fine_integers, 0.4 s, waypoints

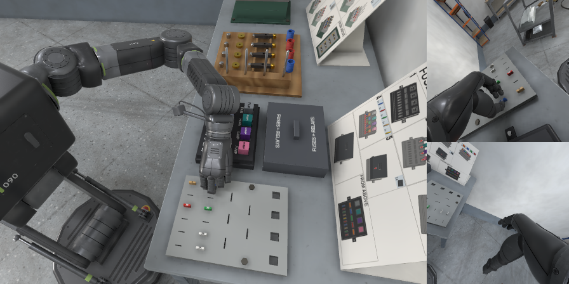R 396 -184 322, 0 0 -100, 100 0 0, 96, tips 15 -12 123, 21 106 124, 4 106 125, -13 107 122, -28 104 102. L 482 193 28, 3 -7 -100, -27 96 -7, 13, tips 15 -33 124, 24 -61 126, 6 -61 125, -10 -40 66, -22 -39 59. Base. Camera 663 -86 655, -30 51 -81, 90 43 -6
39598,-18407,32176,-22201,-22193,26,9600,1493,-1202,12307,2112,10563,12424,394,10632,12533,-1255,10667,12163,-2815,10435,10223,48200,19276,2812,-4209,30902,-1070,1288,1507,-3296,12401,2359,-6061,12570,615,-6109,12512,-1003,-3996,6585,-2168,-3888,5932,0,0,0

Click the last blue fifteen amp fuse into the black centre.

39600,-18362,32181,-22201,-22190,9,9600,1492,-1201,12307,2112,10562,12425,393,10631,12533,-1256,10666,12164,-2815,10434,10224,48150,19337,1710,-4082,30939,-1076,272,1507,-3696,12401,2359,-5426,12513,615,-5515,12516,-1007,-3986,6586,-2138,-3991,5810,25,41,-8
